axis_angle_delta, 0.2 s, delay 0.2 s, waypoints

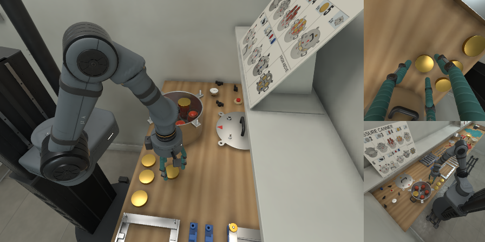R 394 111 40, 0 0 -100, -9 -100 0, 75. Base. Camera 597 -248 712, -27 65 -72, 94 34 -4

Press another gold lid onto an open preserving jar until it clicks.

position: 0.0 0.0 -1.8; rotation: 0.07 0.06 -1.00 0.5
base: 0.0 0.0 0.0
